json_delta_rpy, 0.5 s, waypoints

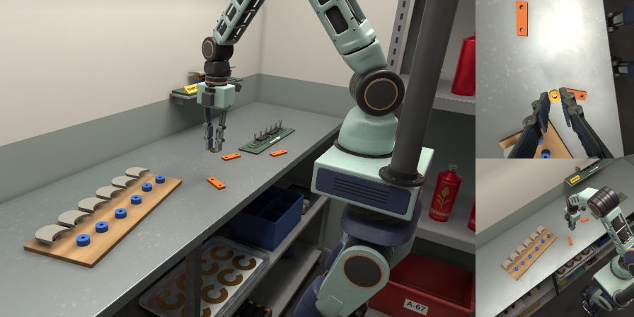R 464 19 108, 0 1 -100, -100 -1 0, 21. Base. Camera -156 963 531, 46 -80 -38, -86 -51 6

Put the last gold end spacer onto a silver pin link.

{"arm": {"position": {"x": 11.9, "y": -206.0, "z": 0.2}, "rotation": {"roll": -0.3, "pitch": 0.0, "yaw": 0.0}, "grip": 0.07}, "base": {"forward": 0.0, "left": -0.1, "turn_left": 0.0}}
